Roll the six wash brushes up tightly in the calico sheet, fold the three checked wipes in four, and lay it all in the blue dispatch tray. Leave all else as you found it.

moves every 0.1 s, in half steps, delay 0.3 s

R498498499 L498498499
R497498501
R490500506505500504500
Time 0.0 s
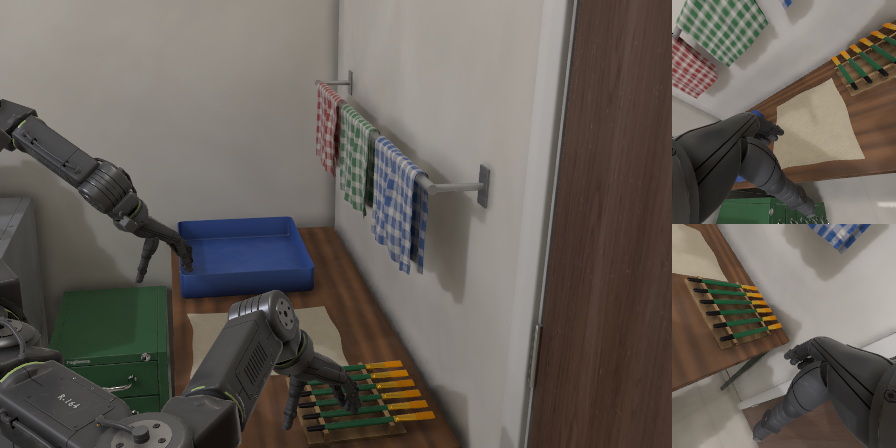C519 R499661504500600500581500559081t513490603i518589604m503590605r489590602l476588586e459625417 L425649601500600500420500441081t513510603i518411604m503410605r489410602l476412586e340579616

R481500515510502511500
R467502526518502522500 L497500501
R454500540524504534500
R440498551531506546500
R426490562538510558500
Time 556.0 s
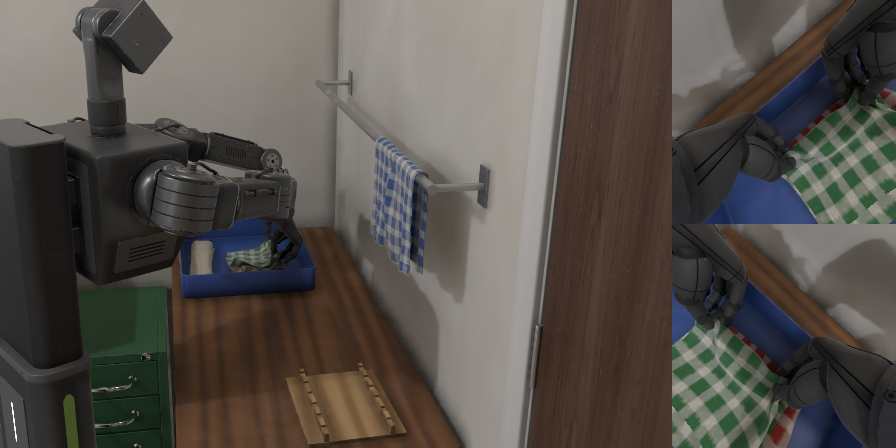C519 R470684714454589502585543531002t513533603i518546605m503547604r490543603l477544592e470619630 L463684743459588478410456493001t514465603i518452605m504451605r489456602l477454592e407613706

R506502496503500484500r500506500l500506500 L504502497503500484500t498508501i500496500m500497500r500493500l500494500
R506500496505500480500t500493501i500506500m500505500r500507500l500506500 L504500497503500479500t499508501i500495500m500496500r500494500l500494500
R506500496505500476500t500496500i500503500m500503500r500504500l500505500e499508497 L504498497505500476500
R504498497506500474500t500495500i500505500m500505500r500506500l500507500 L504498497506500474500t500505500i500496500m500496500r500495500l500495500
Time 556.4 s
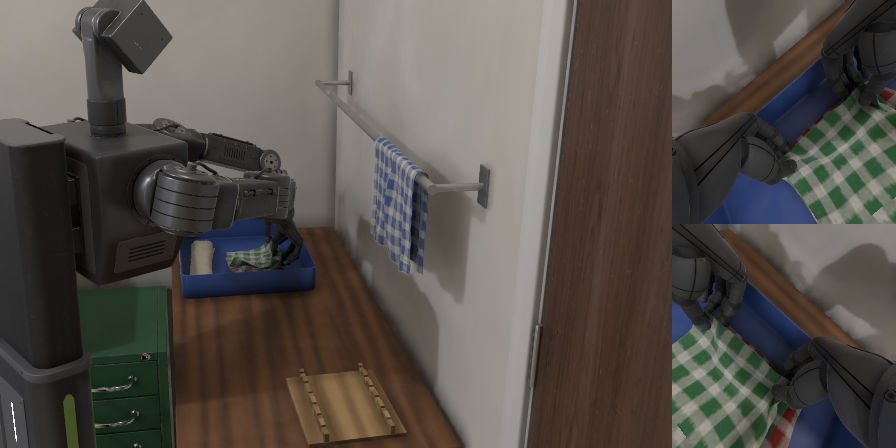C519 R471685714457590503586540531007t513530604i518549605m503550605r490549602l477549592e470619630 L464685744462590479409460493007t513470604i518450605m504449605r489450602l477449592e406613707

R504500497505500476500t500497500i500502500m500503500r500503500l500504500 L504498495506500474500t500503500r500497500
R505498498507500477500t500495500i500504500m500505500r500505500l500505500e496510498 L504498495505500476500t500504500i500496500m500496500r500496500l500496500
R506498496505500480500t500497500m500503500r500502500 L504496497503500479500r500497500
R506496496505500480500t500495500i500505500m500504500r500504500l500505500 L505496498504500482500t500504500i500496500m500496500r500496500l500496500e480498504
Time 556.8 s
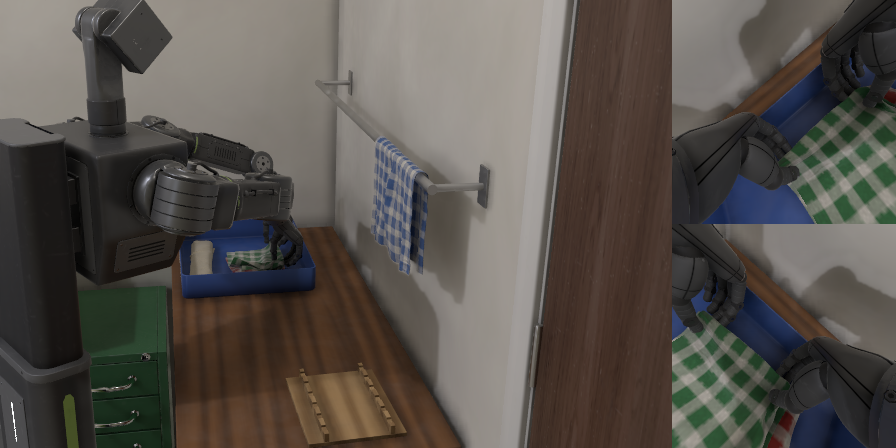C519 R472686714469595505591527532018t513524604i518555605m503555605r490556602l477557592e471620630 L465686744474595482404472492019t512477604i518445605m504445605r489444602l477443592e399612710

R506496496504500482500t500497500i500503500l500503500e493508501 L505494498504500482500
R504492497503500484500t500496500i500504500m500504500r500504500l500504500 L505492498505500485500t500504500i500496500m500496500r500496500l500496500
R504490497503500488500 L504488497503500488500
R502480496t500497500i500503500r500502500 L501480498502500492500t500503500l500498500
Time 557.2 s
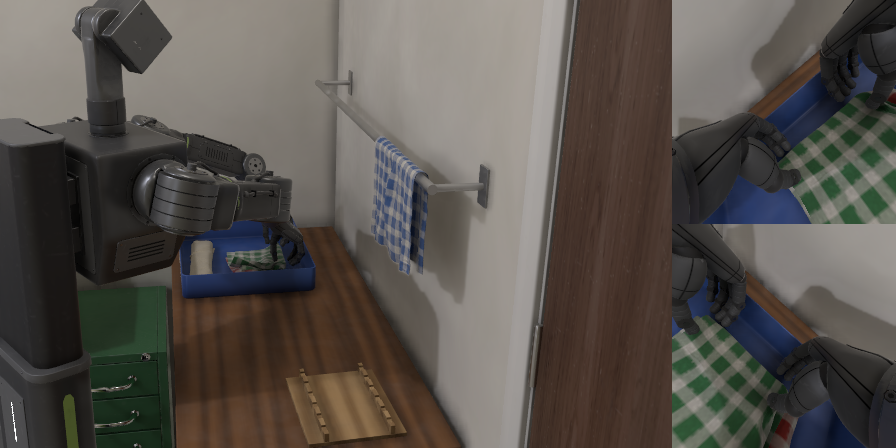C519 R473686715481598508593515533028t512519604i518559605m503559605r490560603l477562592e471621629 L467686744486598484402484491027t512481604i518441605m504441605r489440602l477438592e393612712

R502472496m500502500r500502500l499502500 L500472496i500498500m500498500r500498500l500498500
R497460492499500502500 L496462494500500500500r500499500
R493452488498500504500t500499500 L493452492498500504500t500501500r500499500
R487444481499500506500 L484444488499500506500
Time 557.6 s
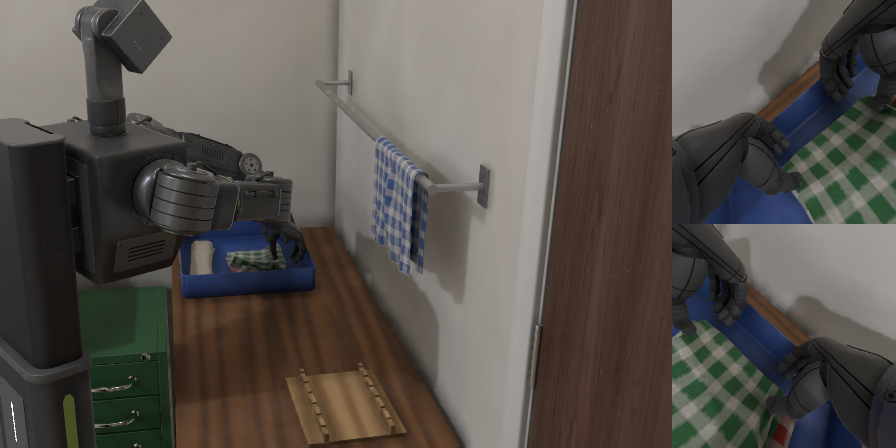C519 R474684715487599510594509533034t512516604i518563605m503563605r490563603l477565592e471621629 L468684744492599486401491491034t512484604i518437605m504437605r489437602l477435592e390611713

R479440474499500506500t500499500i500501500m500501500r500501500l500501500 L476438482499500506500t500501500i500499500m500499500r500499500l500499500
R472432466499500506500e539466488 L468432478499500506500
R465430461499500506500t500498500e537444493 L463430476499500506500t501501500r500499500
R463428458499500506500e534422494 L459428474497500507500
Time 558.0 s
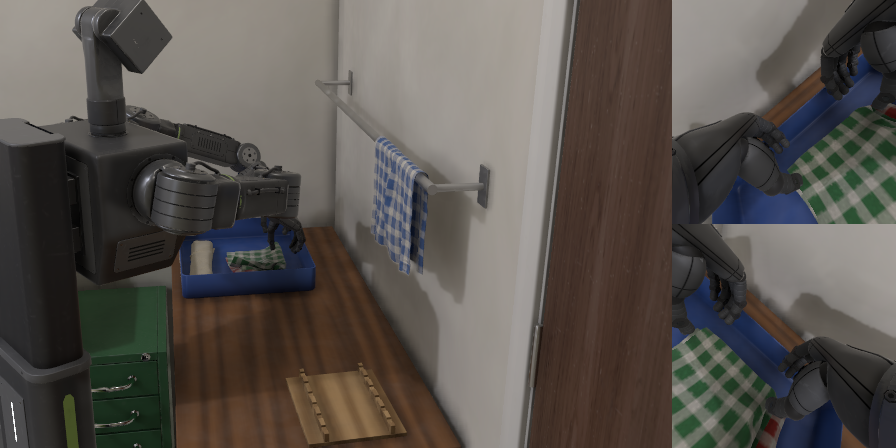C519 R473676713485598509594511533036t512515604i518564605m503564605r490564603l477566592e475618628 L466676743491598486401489491036t512485604i518436605m504436605r489436602l477434592e387607714

R463430458497500505500i500501500m500501500r500501500l500501500e528410493 L458428473497500507500t500502500i500499500m500499500r500499500l500499500
R464434458497500507500e519416493 L459434474497500505500t500501500e460458501
R469442463e512428493 L465442476499500506500e463466498
R476454471497500505500e507446495 L474452481e479470499
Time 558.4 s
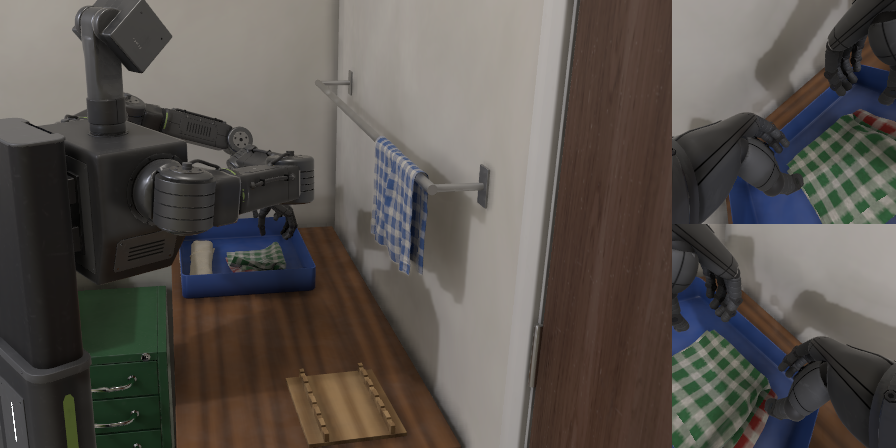C519 R467665708482598510593514533039t512513604i518564605m503565605r490565603l477567592e482610626 L460665740487598485401486491038t513486604i518435605m504435605r489435602l477433592e379599715

R484468479e501464498 L482468487
R491482487 L490482493499500502500
hold
hold
